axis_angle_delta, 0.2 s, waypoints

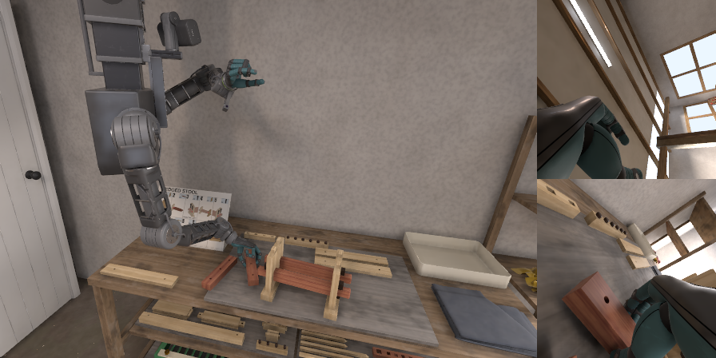R 435 -88 51, 14 -37 -92, 97 -11 20, 39, tips 15 19 124, 24 73 125, 7 73 125, -10 43 56. L 391 -264 851, 69 -72 0, 64 61 -47, 22, tips 16 -21 124, 15 -72 125, 7 -43 74, -10 -40 66. Base. Camera 149 -1100 842, 31 89 -34, 95 -32 4

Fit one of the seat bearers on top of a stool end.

right position: -1.0 1.7 1.3; rotation: -0.98 0.21 0.01 0.1; gripper: 2.4; thumb: 0.3 2.4 -0.6; index: -0.1 -1.2 -0.2; middle: 0.0 -1.1 -0.3; ring: 0.0 0.1 0.0
left position: 0.0 0.0 0.0
base: 0.0 0.0 0.0
